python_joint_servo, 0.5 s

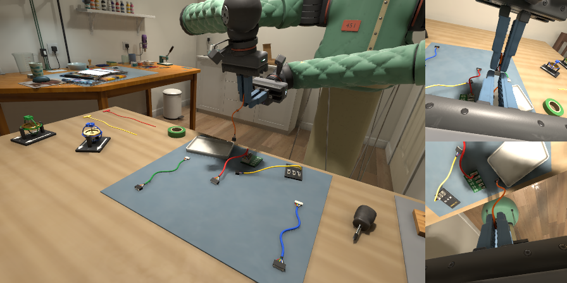R joints 79 41 -82 98 -85 98 -116, 764 -171 176, -25 5 -97, -12 -99 -2, 5. L joints 81 13 -108 112 -1 -92 106, 741 -168 156, 96 -11 -26, -11 -99 0, 9. Torso joints 701. Camera 1342 119 338, -75 -50 -43, -58 81 6
right.servo_j([1.382, 0.719, -1.426, 1.710, -1.481, 1.707, -2.028])
right.gripper.move(0.005)
left.servo_j([1.413, 0.234, -1.879, 1.954, -0.011, -1.600, 1.848])
left.gripper.move(0.009)
torso.move(0.701)

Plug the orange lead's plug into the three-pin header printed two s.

right.gripper.move(0.000)
left.gripper.move(0.040)
